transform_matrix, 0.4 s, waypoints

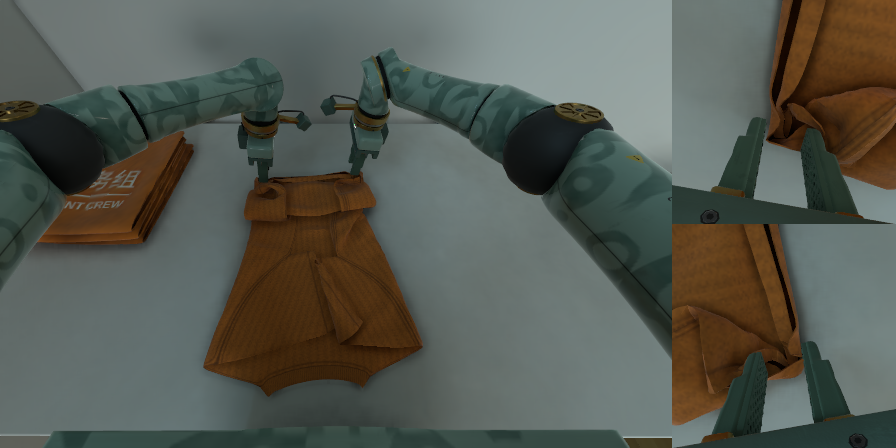R 663 -45 54, 5 17 -98, 99 8 7, 28. L 640 168 53, 4 19 -98, -99 -8 -6, 28. Base. Head 0 54. Camera 183 0 480, 58 0 -81, 0 -100 0
right matrix: -0.094 0.994 0.054 0.663 0.981 0.084 0.175 -0.045 0.169 0.069 -0.983 0.054; gripper: 0.028
left matrix: 0.091 -0.995 0.044 0.640 -0.979 -0.081 0.185 0.168 -0.181 -0.060 -0.982 0.053; gripper: 0.028
base: 0.000 0.000 0.000
head: -0.002 0.951

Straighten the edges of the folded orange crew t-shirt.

right matrix: -0.088 0.996 0.024 0.630 0.981 0.082 0.173 -0.047 0.171 0.039 -0.985 0.108; gripper: 0.031
left matrix: 0.084 -0.996 0.009 0.608 -0.980 -0.081 0.184 0.166 -0.183 -0.024 -0.983 0.107
head: -0.001 0.950
